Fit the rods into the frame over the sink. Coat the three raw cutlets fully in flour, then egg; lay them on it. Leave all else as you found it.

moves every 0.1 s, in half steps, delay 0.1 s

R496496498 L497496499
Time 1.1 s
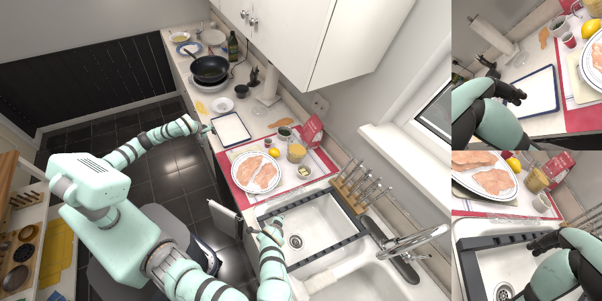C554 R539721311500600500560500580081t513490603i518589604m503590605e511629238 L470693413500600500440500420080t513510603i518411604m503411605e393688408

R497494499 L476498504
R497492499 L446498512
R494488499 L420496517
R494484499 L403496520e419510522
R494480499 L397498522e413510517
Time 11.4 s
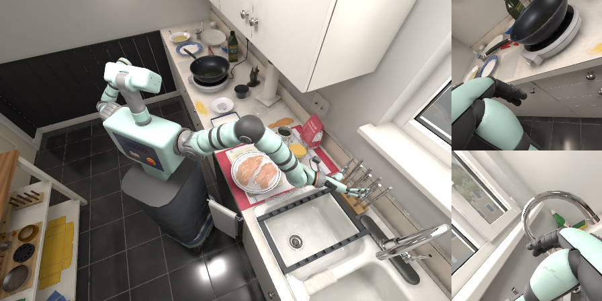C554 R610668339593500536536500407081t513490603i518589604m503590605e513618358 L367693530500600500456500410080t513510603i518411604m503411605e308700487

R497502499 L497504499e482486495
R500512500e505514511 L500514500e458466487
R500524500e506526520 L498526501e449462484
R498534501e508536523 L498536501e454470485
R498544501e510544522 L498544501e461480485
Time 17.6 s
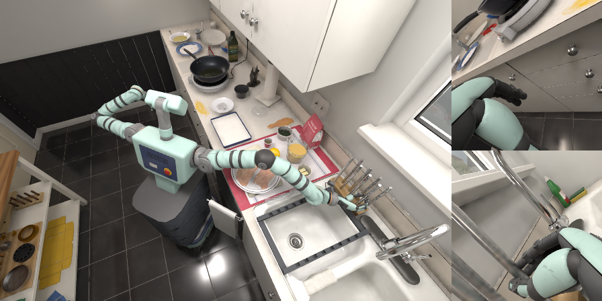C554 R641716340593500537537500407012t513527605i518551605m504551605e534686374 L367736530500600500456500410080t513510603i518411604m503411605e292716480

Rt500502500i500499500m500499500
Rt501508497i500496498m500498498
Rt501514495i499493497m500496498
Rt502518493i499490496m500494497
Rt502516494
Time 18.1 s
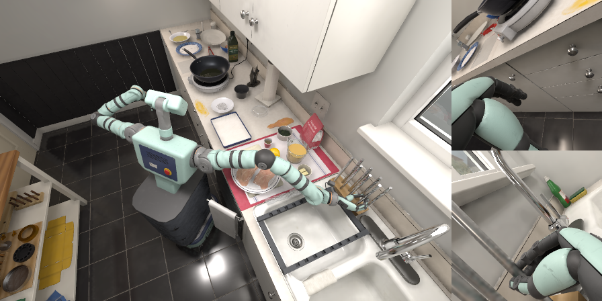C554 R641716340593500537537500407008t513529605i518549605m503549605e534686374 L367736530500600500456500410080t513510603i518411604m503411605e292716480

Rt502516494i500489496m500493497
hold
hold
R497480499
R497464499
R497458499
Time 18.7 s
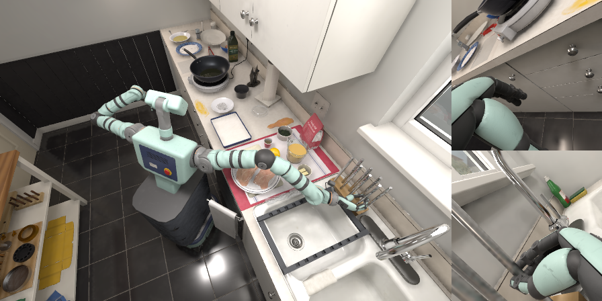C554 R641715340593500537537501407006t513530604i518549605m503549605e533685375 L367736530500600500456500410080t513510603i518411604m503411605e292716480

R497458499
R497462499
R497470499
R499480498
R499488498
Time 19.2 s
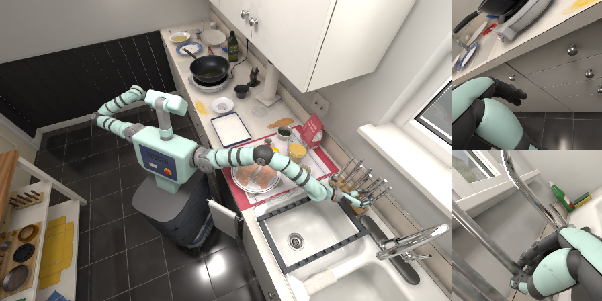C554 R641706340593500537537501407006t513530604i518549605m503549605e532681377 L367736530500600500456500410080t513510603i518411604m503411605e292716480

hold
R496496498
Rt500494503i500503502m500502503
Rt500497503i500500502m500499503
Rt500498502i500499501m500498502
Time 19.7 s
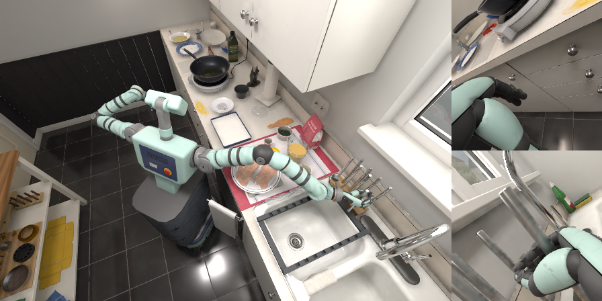C554 R641704340593500537537500407000t513537602i518545604m503544603e532680377 L367736530500600500456500410080t513510603i518411604m503411605e292716480

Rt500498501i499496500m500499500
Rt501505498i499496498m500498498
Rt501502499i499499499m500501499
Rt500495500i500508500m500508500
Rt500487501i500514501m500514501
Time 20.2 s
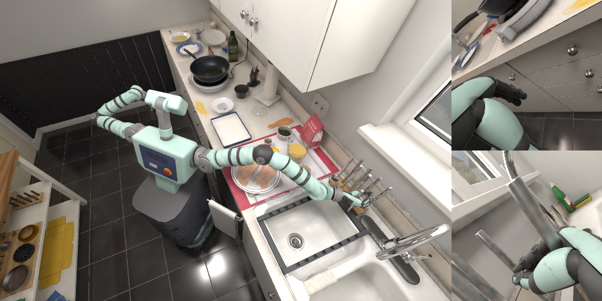C554 R641705340593500537537500407000t513535604i517543605m503542604e532680377 L367736530500600500456500410080t513510603i518411604m503411605e292716480

Rt500486500i500514500m500514500
Rt500489500i500509500m500510500
hold
hold
hold
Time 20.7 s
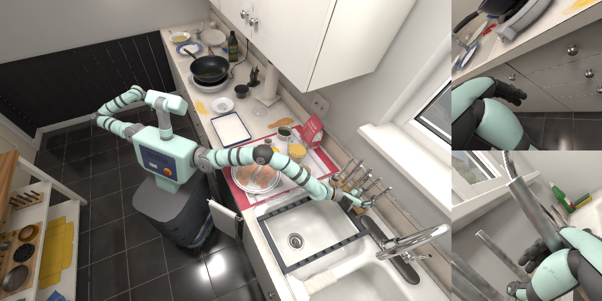C554 R641705340593500537537500407024t513521604i517558605m503558605e532680377 L367736530500600500456500410080t513510603i518411604m503411605e292716480

R498496497500502500500
R501496494500506500500
R503496493500508500500
R503496493500508500500
R501496494500510500500
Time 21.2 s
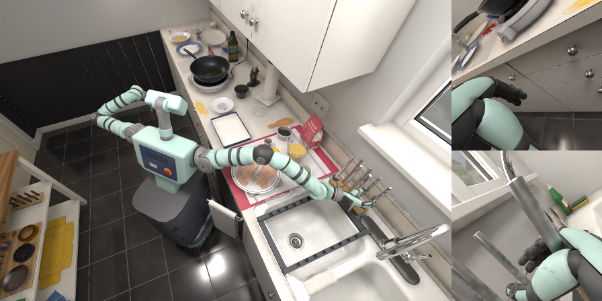C554 R642705339594500533533501406026t513520604i517558605m503559605e532681377 L367736530500600500456500410080t513510603i518411604m503411605e292716480

R500496493500510500500
R502496492500508500500
R502496492499508498500
R503496493499508498500
R503496493500508500500
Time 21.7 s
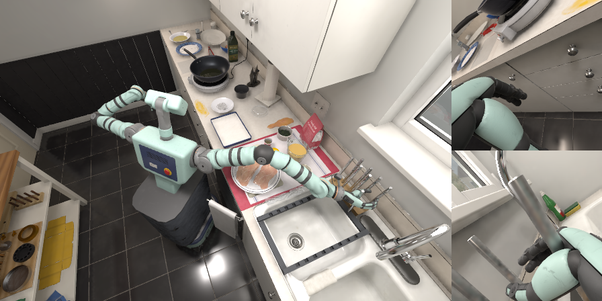C554 R643704337597500525525500403026t513520604i517558605m503559605e533682378 L367736530500600500456500410080t513510603i518411604m503411605e292716480

R502496496
R503496498500502500500
R503496498
R504496499
R503496501
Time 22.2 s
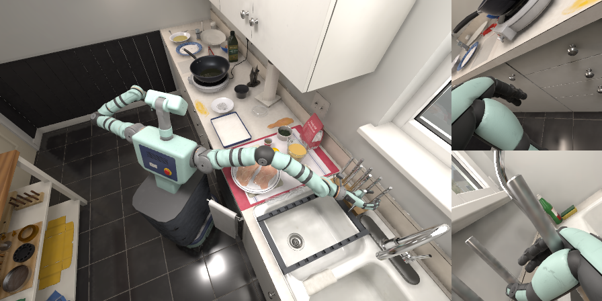C554 R645704337598500521521500402026t513520604i517558605m503559605e534684378 L367736530500600500456500410080t513510603i518411604m503411605e292716480

R503496501
R503496501
R502496499
R502498499
hold
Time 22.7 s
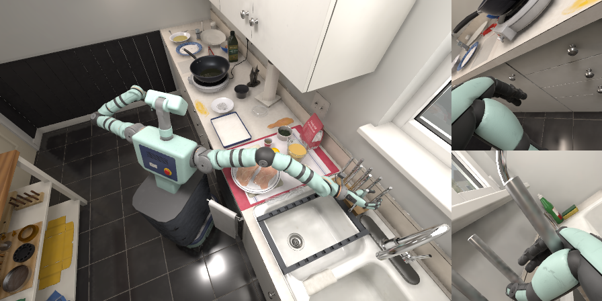C554 R646704337598500521521500402026t513520604i517558605m503559605e534685377 L367736530500600500456500410080t513510603i518411604m503411605e292716480

hold
hold
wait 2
R496494498
hold
hold
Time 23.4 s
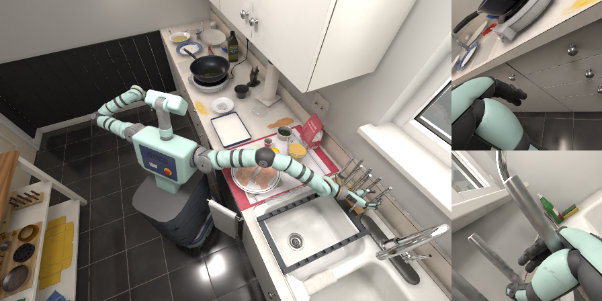C554 R646704337598500521521500402026t513520604i517558605m503559605e535686377 L367736530500600500456500410080t513510603i518411604m503411605e292716480

R499496498
R502496499
R502496499
R502496499
R502496499
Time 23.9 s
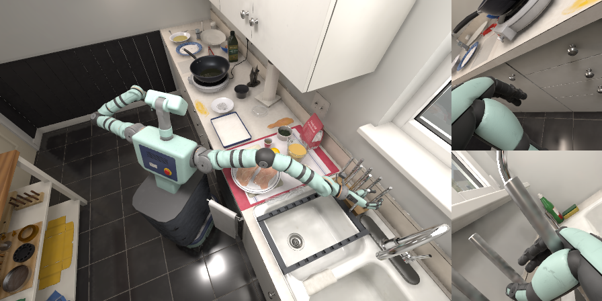C554 R647704337598500521521500402026t513520604i517558605m503559605e535686377 L367736530500600500456500410080t513510603i518411604m503411605e292716480

R502496499
R502496499
R502496499500498500500
R502496499
R502496499
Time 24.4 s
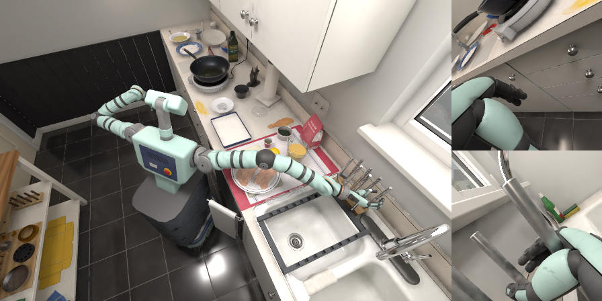C554 R648704337598500522522500402026t513520604i517558605m503559605e535688376 L367736530500600500456500410080t513510603i518411604m503411605e292716480

R502496499
R502496499
R501498497
R501496497502498499500
hold
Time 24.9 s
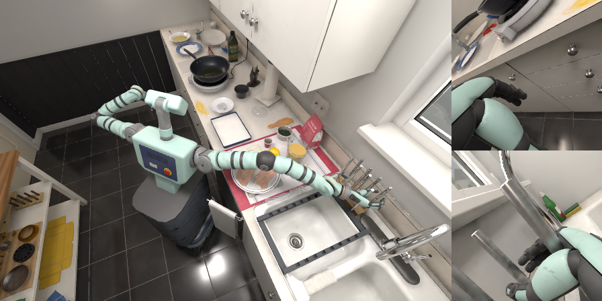C554 R650704337598500522522500402026t513520604i517558605m503559605e536690375 L367736530500600500456500410080t513510603i518411604m503411605e292716480

R499496498
hold
R497496499
hold
hold
R497496499500502500500
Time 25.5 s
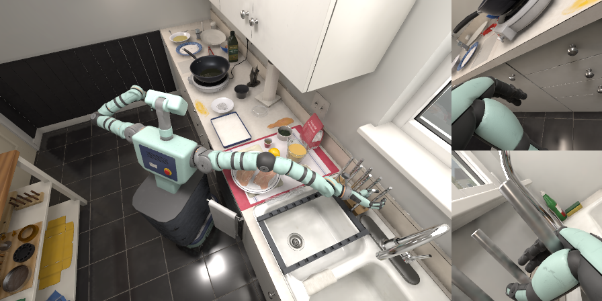C554 R650704337597500523523501403026t513520604i517558605m503559605e536690374 L367736530500600500456500410080t513510603i518411604m503411605e292716480

R498496501500504500500
R497496502500504500500
R496496501498504501500
R498496501498504501500
R498496501500504500500
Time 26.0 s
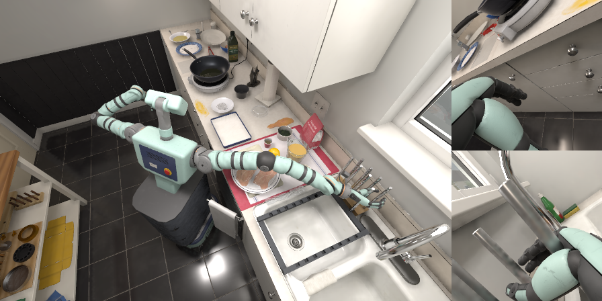C554 R650704338598501519519500402026t513520604i517558605m503559605e536690375 L367736530500600500456500410080t513510603i518411604m503411605e292716480

R498496501
hold
R498496501
R498496501
R500496500
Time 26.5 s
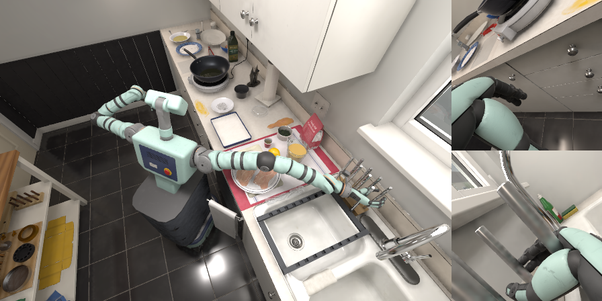C554 R651704338598501518518500402026t513520604i517558605m503559605e536690375 L367736530500600500456500410080t513510603i518411604m503411605e292716480

R500496500
hold
R499496498
hold
hold
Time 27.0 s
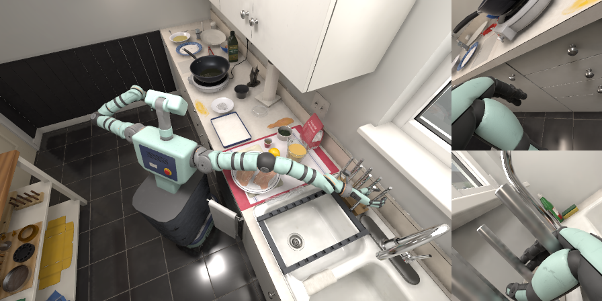C554 R651704339598501518518500402026t513520604i517558605m503559605e536691374 L367736530500600500456500410080t513510603i518411604m503411605e292716480

hold
R498496497
hold
hold
R499496498
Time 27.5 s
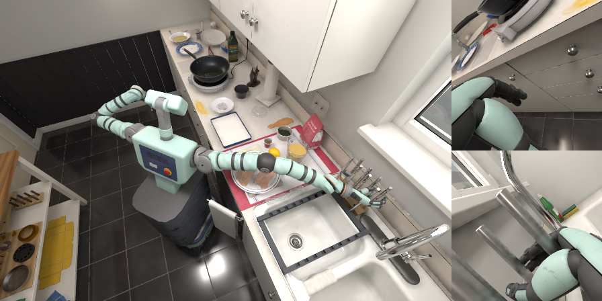C554 R652704338598501518518500402026t513520604i517558605m503559605e536692374 L367736530500600500456500410080t513510603i518411604m503411605e292716480

hold
hold
R498496497
hold
hold
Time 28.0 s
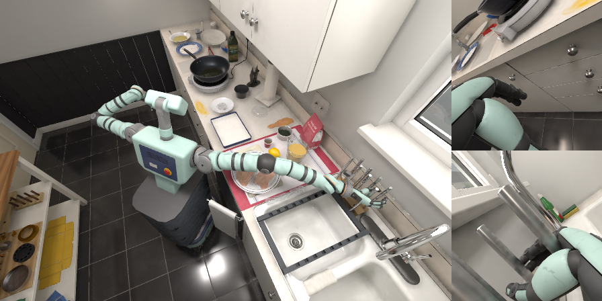C554 R652704338598501518518500402026t513520604i517558605m503559605e536693374 L367736530500600500456500410080t513510603i518411604m503411605e292716480

R498496497
hold
hold
hold
R498496497
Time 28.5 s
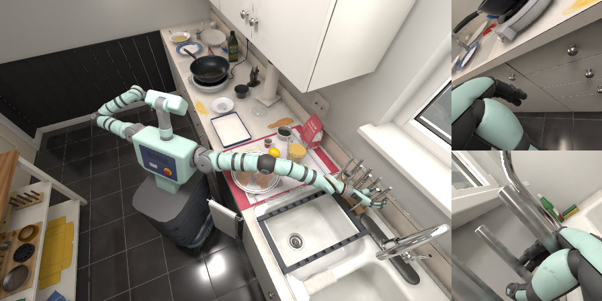C554 R652704338598501518518500402026t513520604i517558605m503559605e536693373 L367736530500600500456500410080t513510603i518411604m503411605e292716480

hold
hold
hold
hold
hold
hold
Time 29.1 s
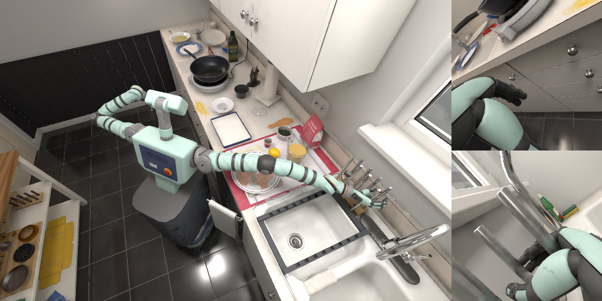C554 R652704338598501518518500402026t513520604i517558605m503559605e536694373 L367736530500600500456500410080t513510603i518411604m503411605e292716480

R498496497
hold
hold
hold
hold
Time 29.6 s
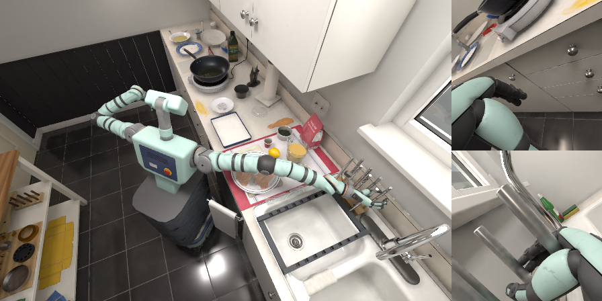C554 R652704337598501518518500402026t513520604i517558605m503559605e537694373 L367736530500600500456500410080t513510603i518411604m503411605e292716480

hold
hold
hold
hold
hold
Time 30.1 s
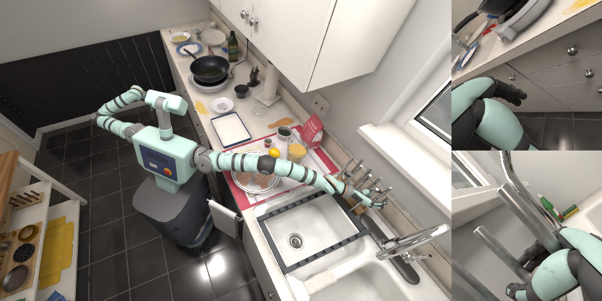C554 R652704337598501518518500402026t513520604i517558605m503559605e537694373 L367736530500600500456500410080t513510603i518411604m503411605e292716480

hold
R493496500
R491498501
R490498499
R489498498
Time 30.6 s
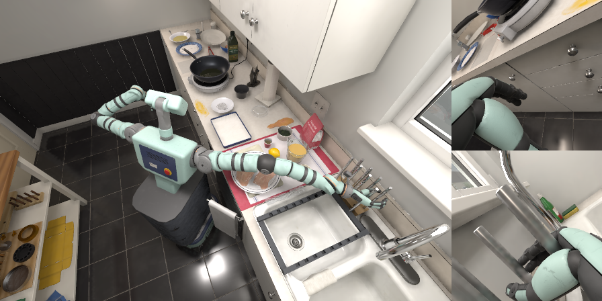C554 R652705338598500518518500402026t513520604i517558605m503559605e536693373 L367736530500600500456500410080t513510603i518411604m503411605e292716480

R489498498
R490498499
R490500499
R490498499
R490498499
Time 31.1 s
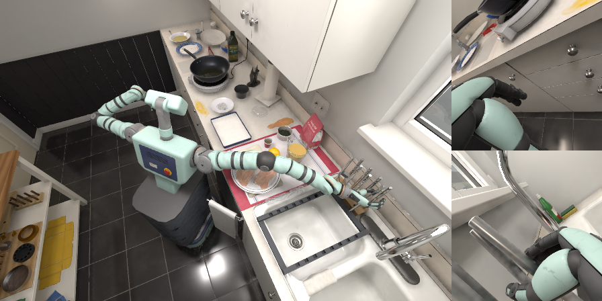C554 R650705338598501518518500402026t513520604i517558605m503559605e536690375 L367736530500600500456500410080t513510603i518411604m503411605e292716480

R490498499
R493498500
hold
hold
hold
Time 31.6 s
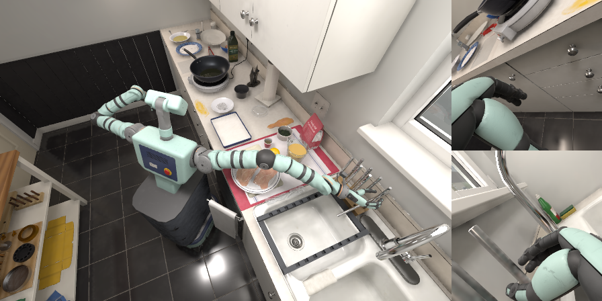C554 R648706338598501518518500402026t513520604i517558605m503559605e535688376 L367736530500600500456500410080t513510603i518411604m503411605e292716480

hold
hold
hold
hold
hold
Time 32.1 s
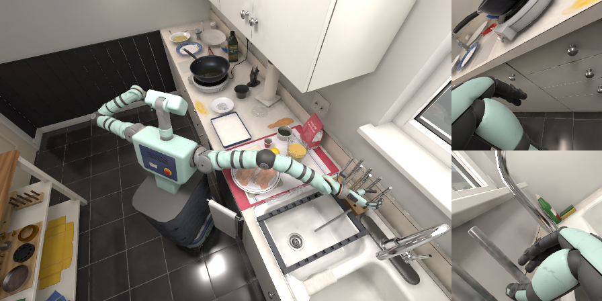C554 R648706338598501518518500402026t513520604i517558605m503559605e535688376 L367736530500600500456500410080t513510603i518411604m503411605e292716480

hold
hold
hold
R468496495
R439498487
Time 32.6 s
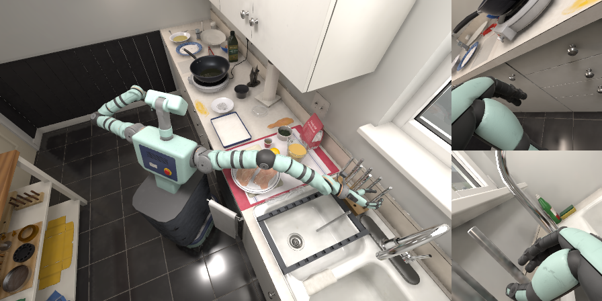C554 R648706338598501518518500402026t513520604i517558605m503559605e535688376 L367736530500600500456500410080t513510603i518411604m503411605e292716480

R424504483498496504500
R422516480499488510500
R431532476499480517500
R440546475499474524500
R444554477499472527500
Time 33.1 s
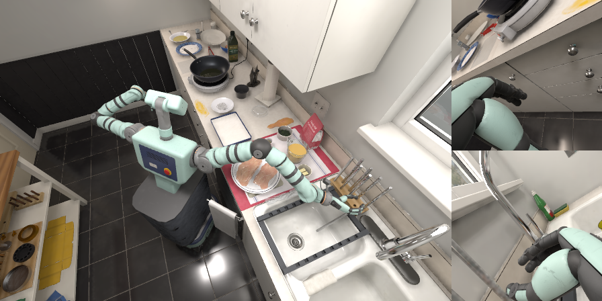C554 R629712333595510529529501404026t513520604i517558605m503559605e529675381 L366737530500600500456500410080t513510603i518411604m503411605e292716480

R447556477497472528500
R450556478497472528500
R454558480498472526500
R464560481498474523500
R476560485499478520500
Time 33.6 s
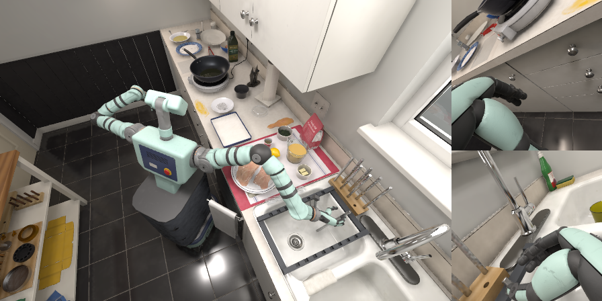C554 R615729329578533552552510415026t513520604i517558605m503559605e529676375 L367737530500600500456500410080t513510603i518411604m503411605e292716480

R487560487499484517500
R497556488499488513500
R502556489499488510500
R505556489498490508500
R509548489499494506500
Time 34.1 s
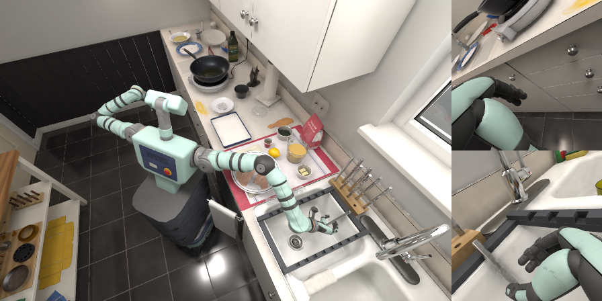C554 R612747326564544563562517424026t513520604i517558605m503559605e533689369 L367736530500600500456500410080t513510603i518411604m503411605e292716480

R512540490
R512532490500498500500
R512524490500500500500
R506512491
R501502494
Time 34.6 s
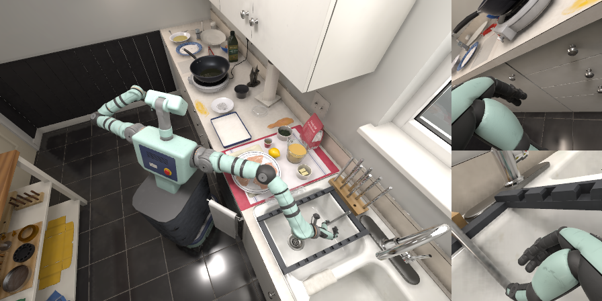C554 R616758323562545564564519425026t513520604i517558605m503559605e535701364 L367736530500600500456500410080t513510603i518411604m503411605e292716480

hold
R497496499500500500500
hold
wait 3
R508506509t500502500i500499500
R517516518501500497500t501507499i500496499m500498500
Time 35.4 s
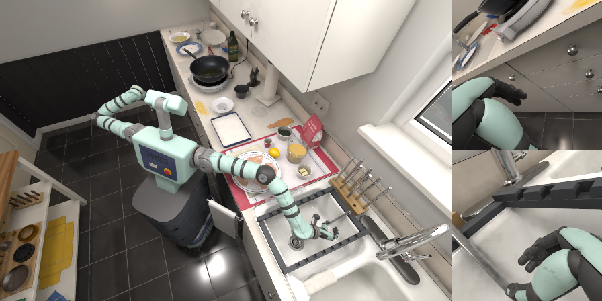C554 R616758323562546564564518425026t513520604i517558605m503559605e535702364 L367736530500600500456500410080t513510603i518411604m503411605e292716480

R516516521t500502500i500499500m501500500
R514510517t500507499i500496499m500498500
R513506513t500498500i500501500
R509504511t500503500i500498500
R504502507t500497501i500502501
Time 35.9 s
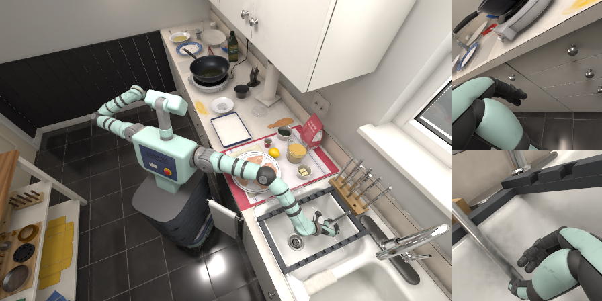C554 R621762328562545564564518425019t513525604i517555605m503557605e536704364 L367736530500600500456500410080t513510603i518411604m503411605e292716480

R502500503
hold
Rt500498500
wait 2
Rt500505500i500494500m500496500
hold
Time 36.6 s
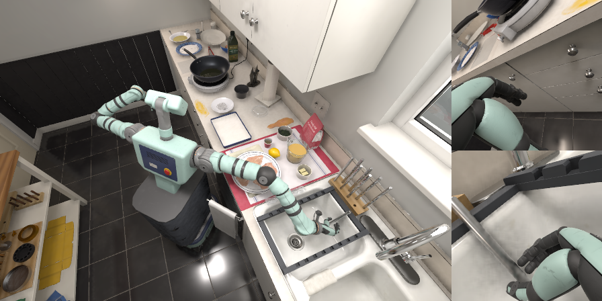C554 R622763329562545564564518425022t513522604i517557606m503557605e536705364 L367736530500600500456500410080t513510603i518411604m503411605e292716480

Rt500505500i500494500m500496500
Rt500505500i500493500m500496500
Rt500505500i500494500m500496500
Ri500493499m500496500
Rt500499500i500498499m500495500
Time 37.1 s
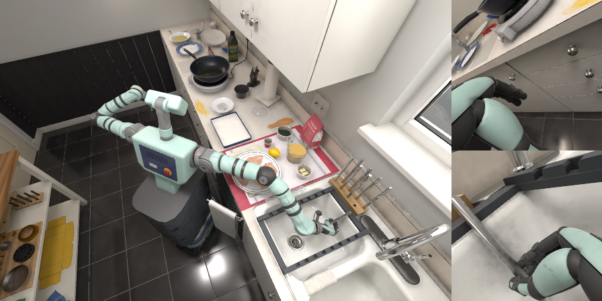C554 R622763329562545564564518425009t513528605i518548606m503550605e536705364 L367736530500600500456500410080t513510603i518411604m503411605e292716480

Rm500495500
Rt500500499m500497500
Rt501510497i500494498m500500499
Rt501516495i499491497m501498498
Rt502519494i499488496m501497498
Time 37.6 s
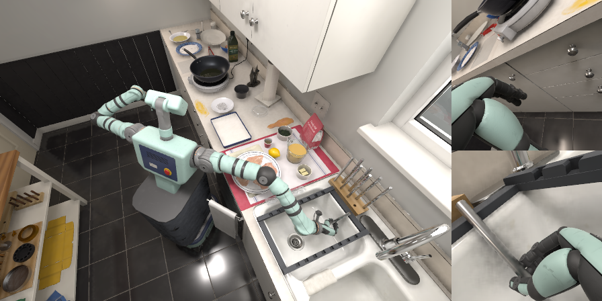C554 R622763329562545564564518425003t513530604i518545605m503546605e536705364 L367736530500600500456500410080t513510603i518411604m503411605e292716480

Rt501513495
hold
Rt502510496
hold
Ri500490496
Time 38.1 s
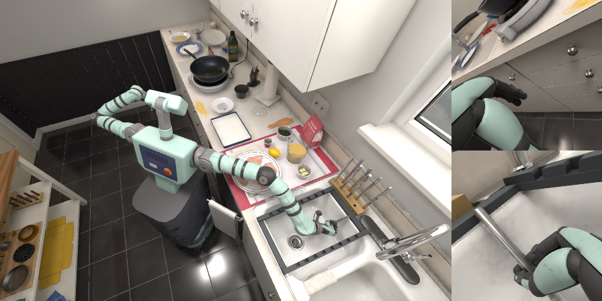C554 R622763329562545564564518425000t512537602i517543605m504544604e536705364 L367736530500600500456500410080t513510603i518411604m503411605e292716480

hold
Ri499490496m500498499
Rt503518491i497486493m500496498
Rt505525485i497481489m500493496
Rt505526485i497480488
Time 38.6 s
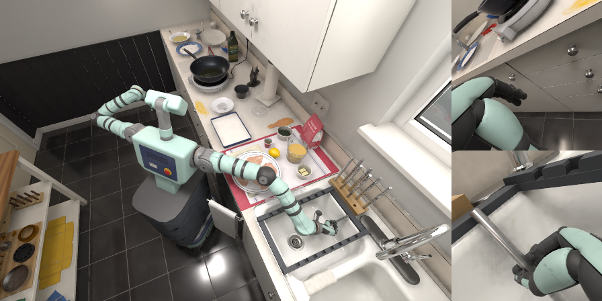C554 R622763329562545564564518425000t512538602i518542605m504543603e536705365 L367736530500600500456500410080t513510603i518411604m503411605e292716480

Rt506524486
hold
Rm500493497
hold
R496492498i498481489
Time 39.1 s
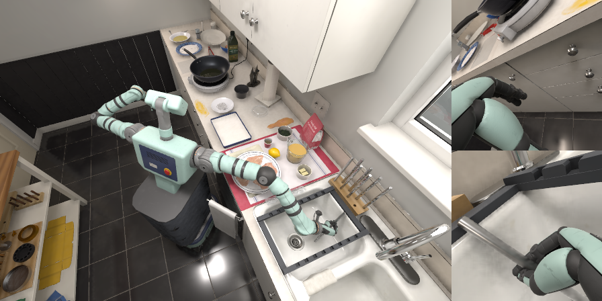C554 R622763329562545564564518425000t511541601i518540604m503543603e536705364 L367736530500600500456500410080t513510603i518411604m503411605e292716480

R492484498
R489478498
R489478498t508523486
R490478499
R490478499t506523486i498483490m501493496
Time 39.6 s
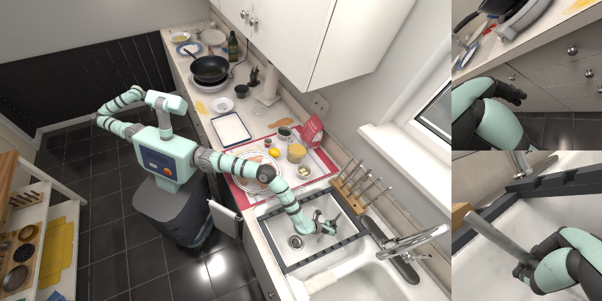C554 R620759329563545564564518425000t510541601i517538603m503543603e536702365 L367736530500600500456500410080t513510603i518411604m503411605e292716480

R491478497
R491478497
R491478497
R489480498
R492484498
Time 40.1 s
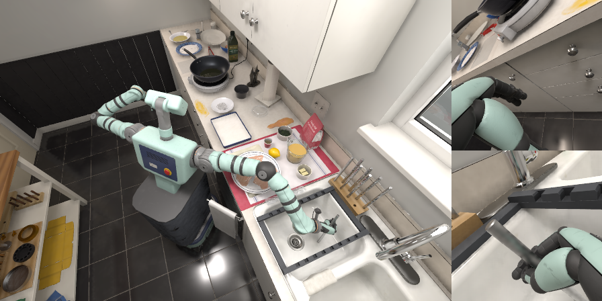C554 R618754329562545564564518425000t510544600i517535602m502543603e535697366 L367736530500600500456500410080t513510603i518411604m503411605e292716480

R496490498i498486492
hold
hold
hold
hold
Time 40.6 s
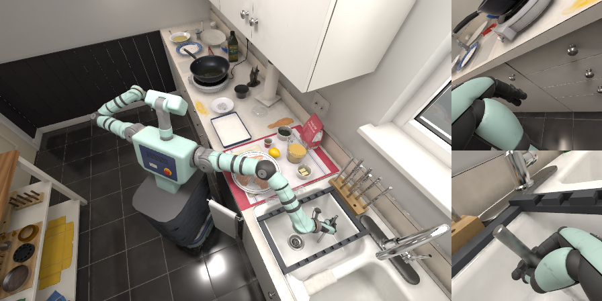C554 R618753328562545564564518425000t510544600i517535602m502543603e535695367 L367736530500600500456500410080t513510603i518411604m503411605e292716480

hold
R497498499
hold
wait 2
R500496500
R499496503 B499500500
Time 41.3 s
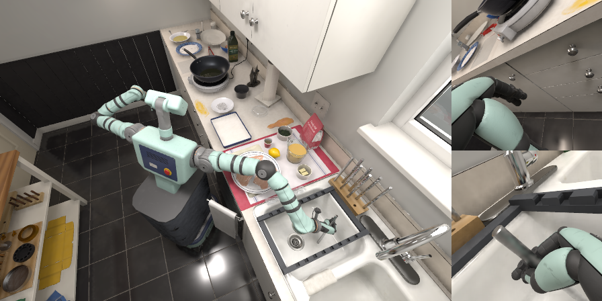C554 R617753328562545564564518425000t510544600i517535602m502543603e535695367 L367736530500600500456500410080t513510603i518411604m503411605e292716480

R499496506 B497499500
R499496506 B495499500
R502496506 B494499500
R502496511 B493499500
R501496516 B492499500
